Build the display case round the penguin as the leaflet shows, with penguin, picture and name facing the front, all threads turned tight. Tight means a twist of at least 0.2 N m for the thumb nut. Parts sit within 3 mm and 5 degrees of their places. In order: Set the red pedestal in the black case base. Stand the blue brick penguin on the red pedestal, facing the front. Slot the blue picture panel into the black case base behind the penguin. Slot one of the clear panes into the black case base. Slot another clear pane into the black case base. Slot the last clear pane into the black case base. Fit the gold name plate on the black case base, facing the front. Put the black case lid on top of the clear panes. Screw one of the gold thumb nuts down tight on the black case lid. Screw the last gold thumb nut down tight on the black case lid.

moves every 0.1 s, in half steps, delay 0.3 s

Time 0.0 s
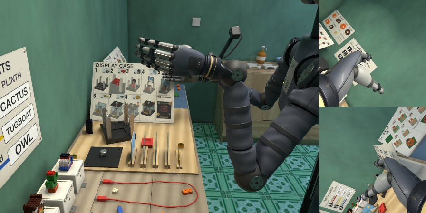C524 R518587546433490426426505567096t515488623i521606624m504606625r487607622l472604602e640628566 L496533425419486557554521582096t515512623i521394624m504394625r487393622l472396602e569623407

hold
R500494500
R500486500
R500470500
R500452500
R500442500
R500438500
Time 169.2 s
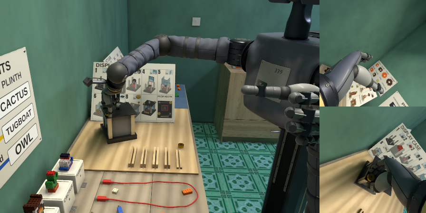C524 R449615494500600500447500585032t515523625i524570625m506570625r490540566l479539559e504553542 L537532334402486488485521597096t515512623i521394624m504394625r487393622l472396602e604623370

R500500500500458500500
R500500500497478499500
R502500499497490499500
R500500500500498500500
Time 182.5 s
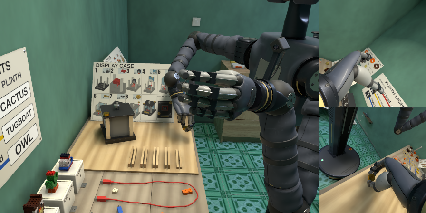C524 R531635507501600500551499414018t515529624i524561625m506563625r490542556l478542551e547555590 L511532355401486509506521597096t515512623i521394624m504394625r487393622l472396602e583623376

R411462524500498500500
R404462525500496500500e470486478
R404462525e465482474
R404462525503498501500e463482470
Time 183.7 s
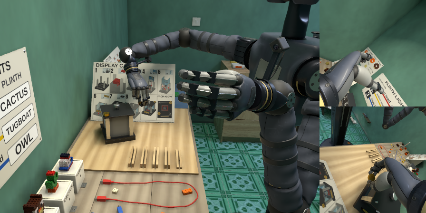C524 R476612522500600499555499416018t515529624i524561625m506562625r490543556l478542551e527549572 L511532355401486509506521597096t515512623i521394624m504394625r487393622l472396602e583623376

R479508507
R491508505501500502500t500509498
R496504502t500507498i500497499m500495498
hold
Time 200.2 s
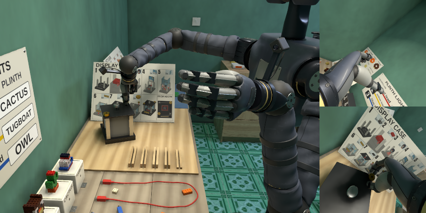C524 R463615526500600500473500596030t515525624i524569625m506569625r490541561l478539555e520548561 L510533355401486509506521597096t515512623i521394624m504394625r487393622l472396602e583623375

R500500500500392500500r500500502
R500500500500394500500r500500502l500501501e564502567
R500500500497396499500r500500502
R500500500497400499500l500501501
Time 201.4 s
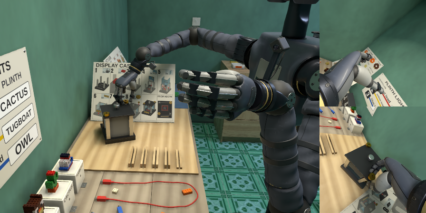C524 R463615526500600500427501432030t515524624i523569625m506570625r490541566l479539560e544550587 L511532355401486509506521597096t515512623i521394624m504394625r487393622l472396602e583622376

R500500500500404500500
R500500500500396500500
R502500499499394498500
R501500497499400498500
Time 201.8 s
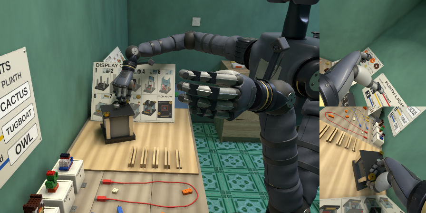C524 R463615526500600501480501402031t515524624i523570625m506570625r490541566l479539560e536555581 L511532355401486509506521597096t515512623i521394624m504394625r487393622l472396602e583623375

R499500498500420500500t500506500i500496500m500496500
R500500500502452499500e468494449
R501498502503490501500i500496500m500496500
R501498502503526501500t500500499i500495500m500496500
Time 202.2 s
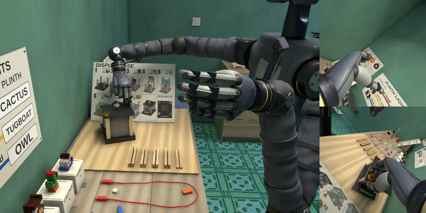C524 R463615526500600499548499412029t515525625i523569625m506569625r490541566l479539560e523559565 L510533355401486509506521597096t515512623i521394624m504394625r487393622l472396602e583623375

R503500501502558499500t500505499i500499500m500499500l500500499
R500500500500586500500t501509497i500498499m500498499r500500498l500500498
R501500502500602500500t502514496i499497498m500497498r500500497l501500497e569486583
R503498501500606500500t502512497
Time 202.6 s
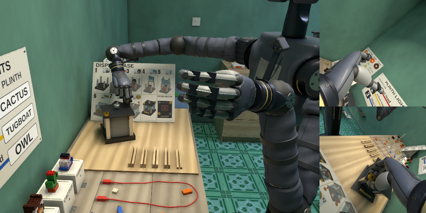C524 R463615526500600500535500406021t515528624i523564625m506564625r490541566l479539560e525558569 L511532355401486509506521597096t515512623i521394624m504394625r487393622l472396602e584622376

R502498499499600503500i499494499m500496499r500500497l501501497
R501498497499590503500r500500497
R502498499498580501500t503510498l500500498
R502498499500574500500m500495498r500500497l500500498
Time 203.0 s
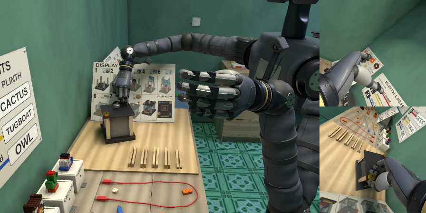C524 R463615526501600501462501407018t514532623i523565625m506564624r490541563l479539556e539555584 L511532355401486509506521597096t515512623i521394624m504394625r487393622l472396602e583623376

R502498499501572502500
R502498499501570502500i499493498r500501497l500501498e506482503
R502500499500572500500
R499500498500580500500e483508489
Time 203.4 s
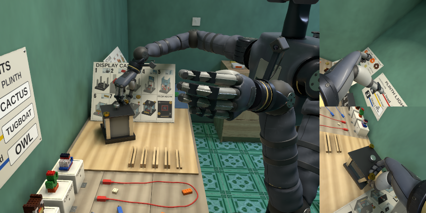C524 R463615526501600500419501442018t514532624i524565625m506564625r490540559l479540554e544552588 L510532355401486509506521597096t515512623i521394624m504394625r487393622l472396602e583623376

R500498500501588502500t504510497r499501498l500501499
R500498500503596501500
R500498500503602501500
R499498498503606501500e432500435
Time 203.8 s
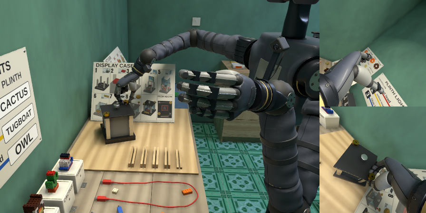C524 R463615526501600499400501496018t514532624i524565625m506564624r490542557l479541552e542552586 L511532355401486509506522597096t515512623i521394624m504394625r487393622l472396602e583622376

R497498499502608499500e433494427
R498498501502608499500e432494419
R498498501504606498500
R500498500504602498500t503512497m500498499r500501500l500501499e453504423
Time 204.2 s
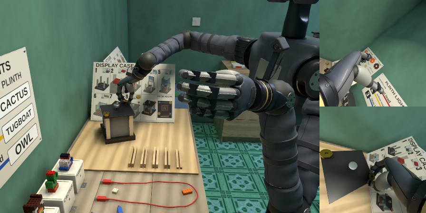C524 R463615526500600499425501567018t515531624i524565625m506563624r490542556l478541551e529552574 L511532355401486509506521597096t515512623i521394624m504394625r487393622l472396602e583623375

R501498502502590499500t502509498i499496499e461494433 Le502500499
R501498502502560499500t501503500i500499500m500499500l501500500e474486453
R501498502502526499500t500499500i500501500m500501500r500499500l500499501e489482476 Le497500499
R501498502502486499500t500498500i500502500m500502500
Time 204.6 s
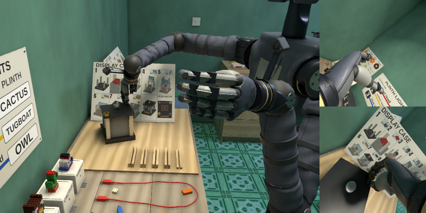C524 R463615526500600499489501599018t515531624i524564625m506563624r490543556l478542551e519552559 L510532355401486509506521598096t515512623i521394624m504394625r487393622l472396602e584622376

R499498503500454500500t500497500i500504500m500504500e514484526
R499500503500424500500t500497500i500504500
R501500502500404500500i500502500
R503500501500396500500
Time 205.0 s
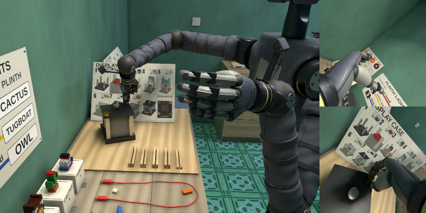C524 R463615526500600500485500599023t514528625i524567625m506565624r490542556l478541552e519549559 L510532355401486509506521597096t515512623i521394624m504394625r487393622l472396602e583623376

R502500499500394500500
R502500499498392501500t500498500m500501500r500500503l501500501e566502575
R500498500498392501500i500501500l500500503 Le500500500
R500498500498396501500m500502501r500499503l501498505
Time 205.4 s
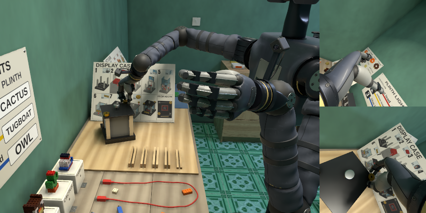C524 R463615526501600501422500563027t514526625i524569625m506567624r490542556l478541552e529548574 L511532355402486509506522597096t515512623i521394624m504394625r487393622l472396602e583623376

R502500499498402501500t501499500r500500502l500499503
R501502502498412501500r500500502
R498500501498422501500r500500502l501500502
R498500501498428501500r500500502l501500502
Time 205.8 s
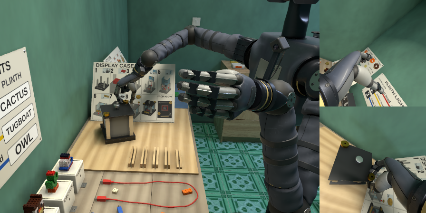C524 R464615526501600501400501491030t514524625i524570625m506569625r490541560l478540556e541549586 L511532355401486509506522597096t515512623i521394624m504394625r487393622l472396602e583623376

R498498501499430498500r500500502
R498498501500432500500r500500502l500500502
R499500498498430501500r500500502
R500500500498426501500m500501500r500500502
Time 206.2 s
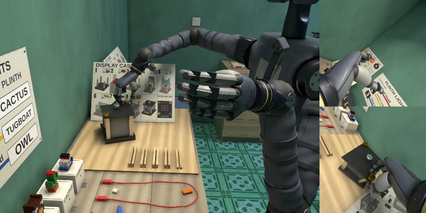C524 R463615526501600501420501440031t515524624i524570625m506569625r490541563l478540558e544550588 L511532355401486509506521597096t515512623i521394624m504394625r487393622l472396602e583623376

R500500500500418500500l501499501
R500500500500408500500r500499501
R499500498500400500500r500499501
R499500498500398500500e432508426
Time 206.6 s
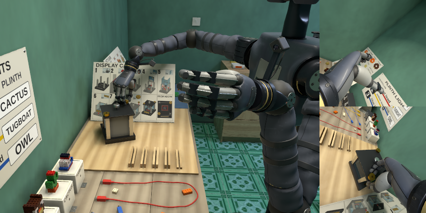C524 R463615526500600501463501407031t515524624i524570625m506570625r490541565l478539559e539554584 L511532355401486509506521597096t515512623i521394624m504394625r487393622l472396602e583623376

R501500497499402498500
R500498500500418500500t500505500i500496500m500495500
R500500500502448499500
R501500502502476499500t500505500i500495500m500495500
